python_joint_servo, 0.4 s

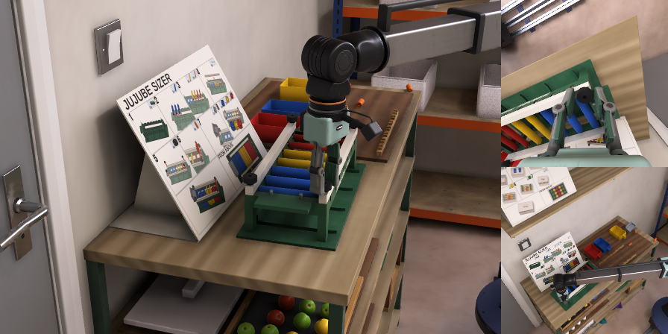R joints 19 91 238 238 0 -91 -103, 933 -308 974, 0 0 -100, 99 -10 0, 34. Torso joints 690. Base. Camera 1990 220 1526, -77 -50 -41, -54 84 -1
arm.servo_j([0.336, 1.595, 0.238, 0.238, 0.000, -1.594, -1.804])
arm.gripper.move(0.034)
torso.move(0.690)
base.move(0.000, 0.000, 0.000)

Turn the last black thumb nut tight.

arm.servo_j([0.336, 1.595, 0.238, 0.238, 0.000, -1.595, -2.797])
arm.gripper.move(0.000)
